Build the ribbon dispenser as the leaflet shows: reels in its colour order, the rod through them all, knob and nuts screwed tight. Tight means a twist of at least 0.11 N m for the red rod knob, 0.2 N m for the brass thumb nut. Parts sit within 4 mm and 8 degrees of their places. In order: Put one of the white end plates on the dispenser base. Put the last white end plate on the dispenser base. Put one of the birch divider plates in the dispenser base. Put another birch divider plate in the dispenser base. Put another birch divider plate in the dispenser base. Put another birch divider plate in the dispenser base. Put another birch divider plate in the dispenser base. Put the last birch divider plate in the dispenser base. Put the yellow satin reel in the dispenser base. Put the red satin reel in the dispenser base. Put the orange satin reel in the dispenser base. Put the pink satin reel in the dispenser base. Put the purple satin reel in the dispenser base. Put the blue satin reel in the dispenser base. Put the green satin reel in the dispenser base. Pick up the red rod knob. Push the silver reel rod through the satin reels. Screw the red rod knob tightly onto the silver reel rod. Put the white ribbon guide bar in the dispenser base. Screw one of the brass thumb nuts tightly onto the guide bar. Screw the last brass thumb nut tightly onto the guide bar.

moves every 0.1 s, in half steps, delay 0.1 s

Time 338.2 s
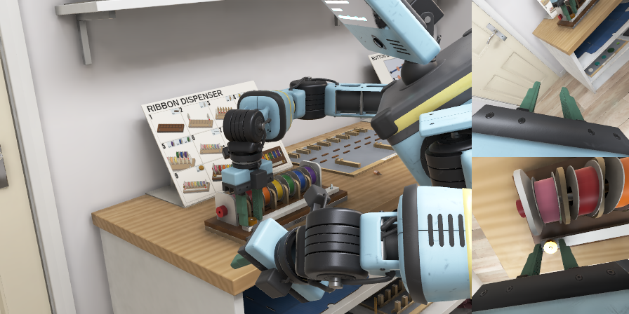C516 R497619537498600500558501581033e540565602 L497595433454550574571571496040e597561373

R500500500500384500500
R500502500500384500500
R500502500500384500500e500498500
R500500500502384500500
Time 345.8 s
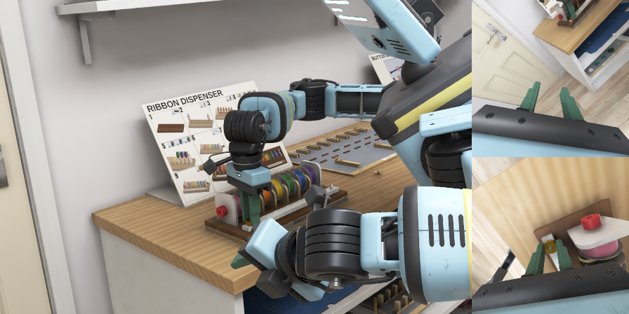C516 R497619537498600500457500590023e540566602 L497595433454550574571571496040e597561373

R498500500498600500500
R498500500498602500500
R498500500498602500500
R498500500498602500500
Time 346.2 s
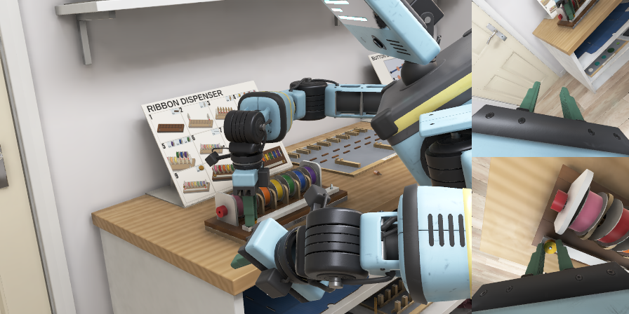C516 R497619537498600500529501596023e540566602 L497595433454550574571571496040e597561373

R498500500498600500500
R498500500498600500500
R498500500498596500500
R498500500498564500500
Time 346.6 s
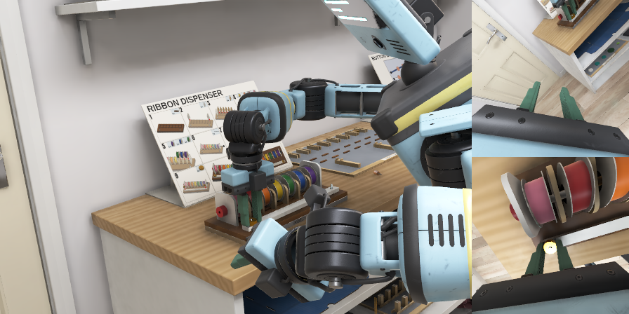C516 R497619537498600500590502544023e540566602 L497595433454550574571571496040e597561373

R498500500500530500500
hold
hold
R498500500500504502514
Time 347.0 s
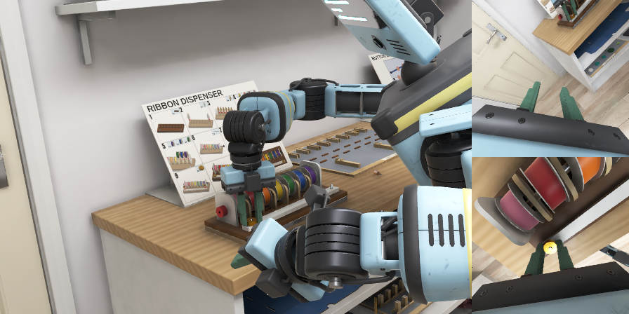C516 R497619537499600500596501527024e540566602 L497595433454550574571571496040e597561373

R498500500500504502509
hold
hold
hold
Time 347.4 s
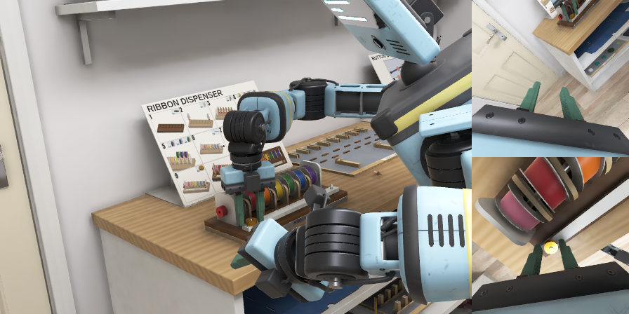C516 R497619537498600500597502525033e540566602 L497595433454550574571571496040e597561373

hold
R500490500
R500476500
R500458500
R500442500
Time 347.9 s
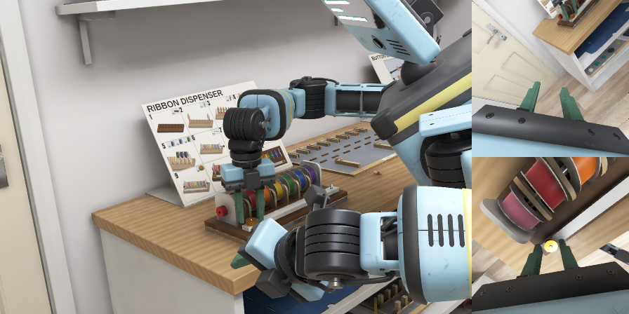C516 R497617537498600500597502525033e540564602 L497595433454550574571571496040e597561373

R500434500
R498436500
R498452500e505468495
R500470500
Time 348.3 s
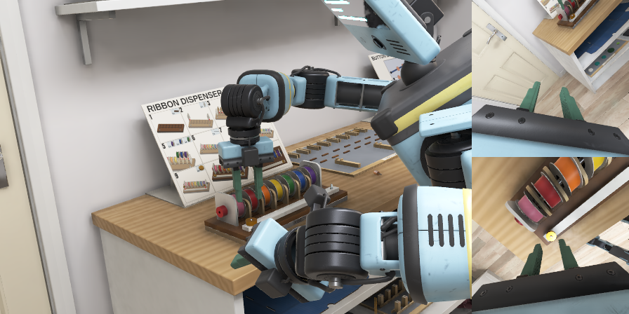C516 R497604537498600500597502525033e541558601 L497595433454550574571571496040e597561373

R500486500
hold
hold
hold
B497496500
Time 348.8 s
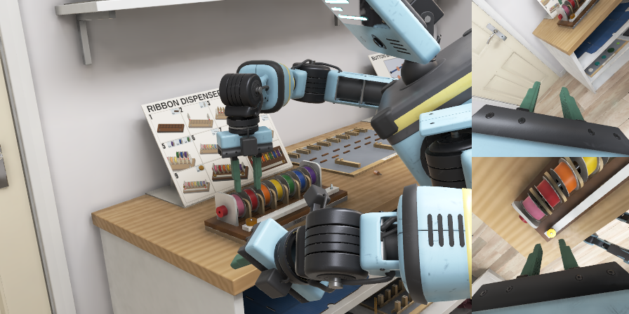C516 R497600537498600500597502525033e541555601 L497595433454550574571571496040e597560373

B494490499
B490483499
B486476499
B482471500
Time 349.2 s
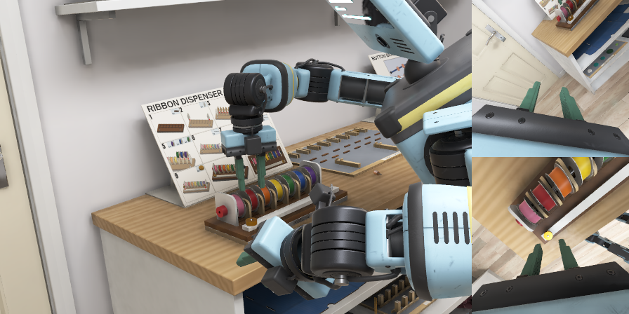C516 R501600541498600500597502525033e547555606 L501595437455550574571570496040e602560378

B481469499
B480467499
B480467499
B481469499
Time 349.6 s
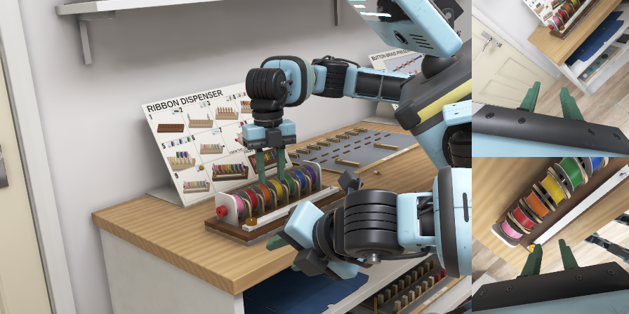C516 R514600552498600500597502524033e560555617 L514595448455550574571571496040e615560389

B483472499
B486477500
B490483500
B494490499
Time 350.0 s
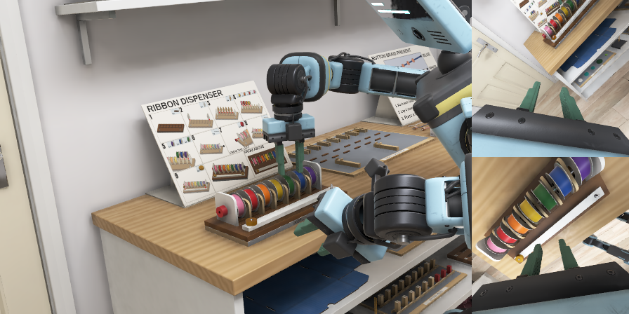C516 R524600561498600500597502524033e569555625 L524595458455550574571571496040e624560397

hold
hold
R501502508500496500500 B500500500
R509502521500492500500
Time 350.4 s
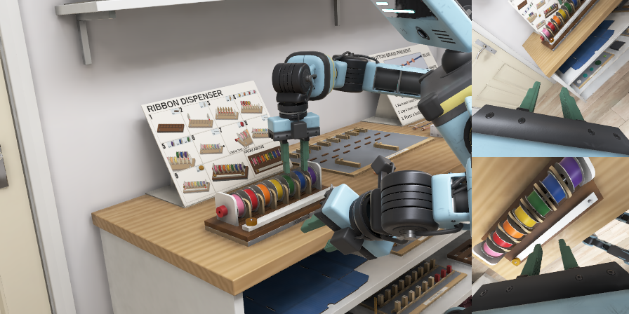C516 R525600562498600500597502524033e570555626 L525595459455550574571571495040e624560398

R518502543500488500500
R524502560500480500500
R530506579500474498500
R536506592500470498503
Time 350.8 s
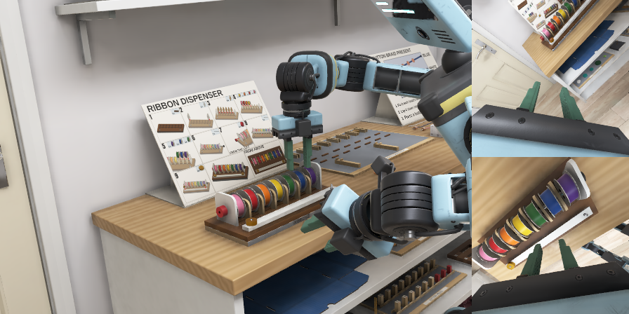C516 R530600573498600500593502536033e575556639 L525595459455550574571571495040e624560398

R539506600500468500500
R540506602500466500500
R541506601502466498500
R539506600502468498500
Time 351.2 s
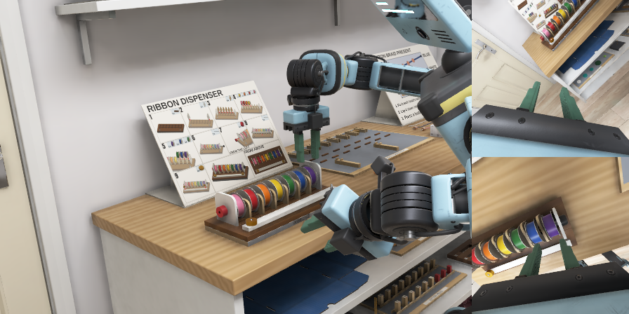C516 R538602595498600499582502558036e588559657 L525595459455550574571571495040e624560398

R539506600500468498500
R539506600500468498500e580508566
R539506600500466500500
R539506600500466500500
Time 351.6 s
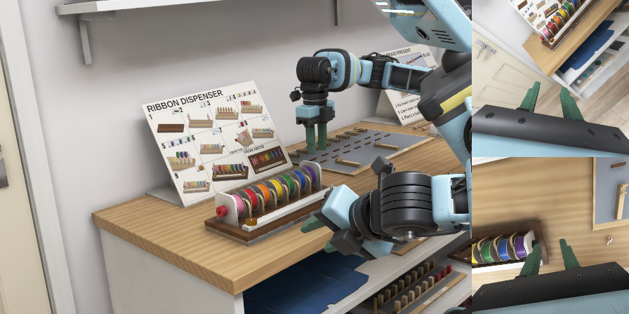C516 R547603617498600500565501576036e605562671 L525595459455550574571571495040e624561398

R539506600500468498500
R539506600500468498500
R539506600500468500500
R539506600502466500500
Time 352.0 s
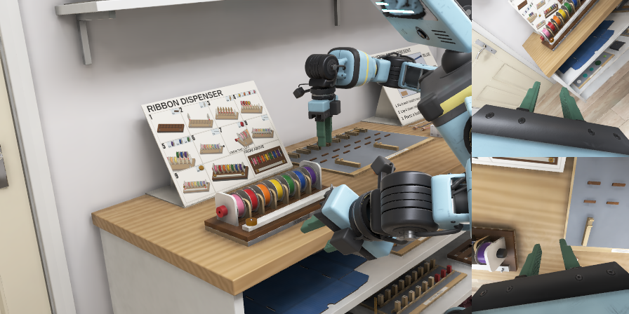C516 R555604639499600499545501589036e623565680 L525595459455550574571571495040e624561398

R539506600502466500500e578502521
R536506602500466500500
R537506600500468500500
R539506600500468500500
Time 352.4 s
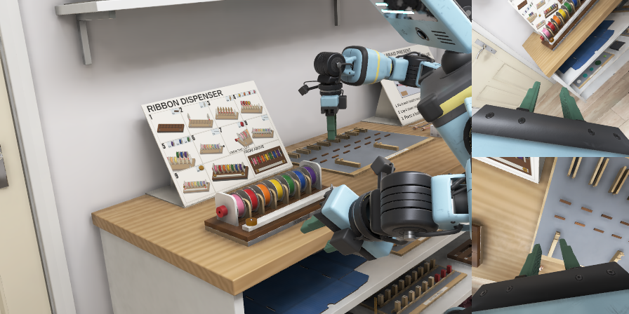C516 R563606658499600499524501597036e635566683 L525595459455550574571571495040e624561398

R539506600500466500500
R539506600502466500500
R539506600502468500500
R538506602500468500500
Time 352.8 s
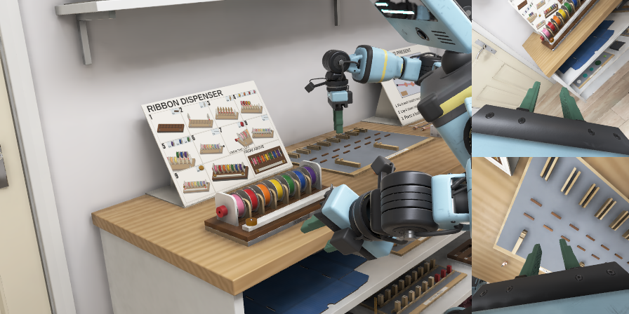C516 R571607680499600500500500600036e647568684 L525595459455550574571571495040e624561398

R536506602500466500500
R538506602502466500500
R539506600502466500500e514496500
R538506602502466500500e506496501
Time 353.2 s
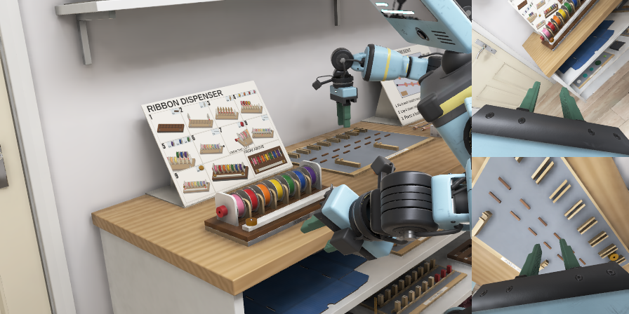C516 R581608705500600499472500596036e654568683 L525595459455550574571571495040e624560398

R536506602502466500500e498496502
R536506602502466500500
R536504602502466500500
R535506598502468500500
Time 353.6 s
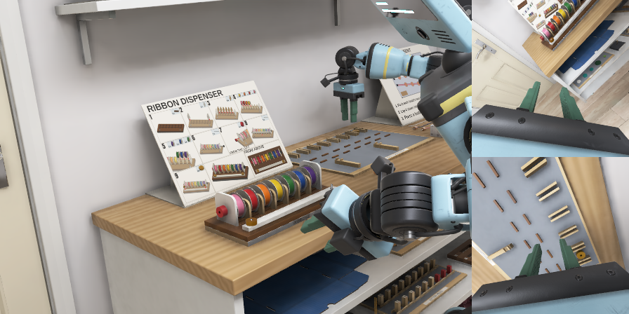C516 R589609724500600500452500588036e653568683 L525595459455550574571571495040e624560398

R531504585502472500500
R525504570502478500500
R516502549502484500500
R508500529502490498500
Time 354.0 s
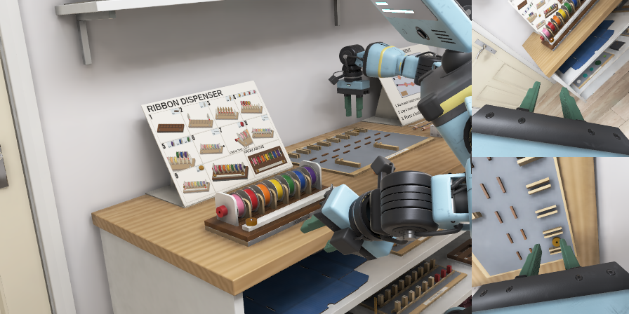C516 R597611744500600499434500575036e643567683 L525595459455550574571571495040e624560398

R502500514
hold
hold
hold
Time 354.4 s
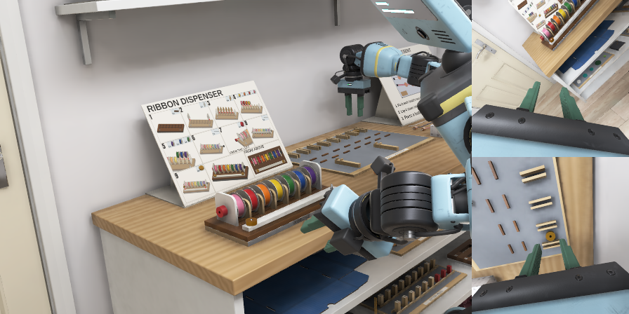C516 R597611746500600500432500573036e641567683 L525595459455550574571571495040e624560398

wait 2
R500508500
R502520500500498502500
R504538503
R504548503
